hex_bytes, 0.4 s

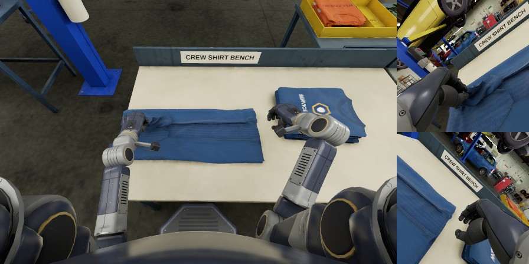R 293 562 364, -3 98 18, -17 -18 97, 22, tips 15 28 124, 21 65 126, 4 66 126, -13 66 121, -28 67 109. L -226 608 390, 0 87 48, 0 48 -87, 0, tips 16 -41 124, 22 -52 126, 4 -48 126, -13 -47 122, -28 -49 109. Base. Head 0 60. Camera 685, 0 87 50, 100 0 0

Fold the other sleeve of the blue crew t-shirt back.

800800800800800800C6A8008008008008008008008008008008008008008008007FF8E186C8947FC800FFF800800800800800800800800800800800800800800800800800800800800
